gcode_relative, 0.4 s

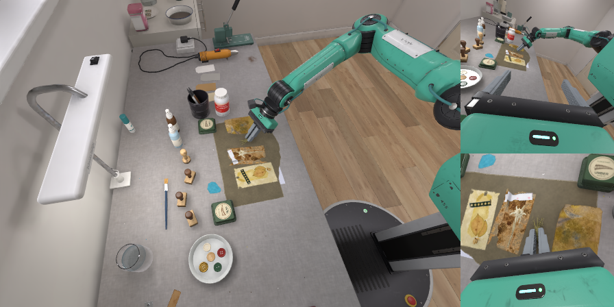R 545 -476 21, 53 20 -82, 36 -93 0, 6. L 528 88 205, -22 -96 -18, -96 18 21, 110. Camera 681 -1 706, -6 -52 -85, -99 16 -3

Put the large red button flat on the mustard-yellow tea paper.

T1 G91 G1 X0.8 Y-27.8 Z10.4 A-0.1 B-0.2 C1.8 S6.1
